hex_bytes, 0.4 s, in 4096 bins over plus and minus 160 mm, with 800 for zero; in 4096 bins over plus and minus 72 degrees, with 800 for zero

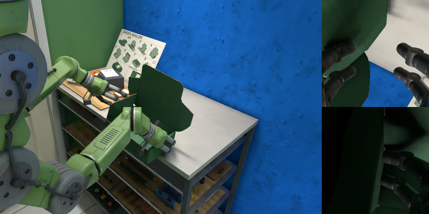R 63 609 778, 51 73 45, -72 7 69, 3, tips 18 -5 144, 18 15 141, -18 12 144, -18 -7 145. L -150 510 940, 71 65 25, -63 44 64, 50, tips 18 34 146, 18 -32 146, -18 -35 147, -18 34 146. Base. Camera 1459, 3 49 87, 100 -6 0

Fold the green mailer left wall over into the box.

8018017FB800800800FFF80080080080080080080D7F87ED8007EE80F893739A7778D70888590F8008008008007DC809800800800800800800801802801
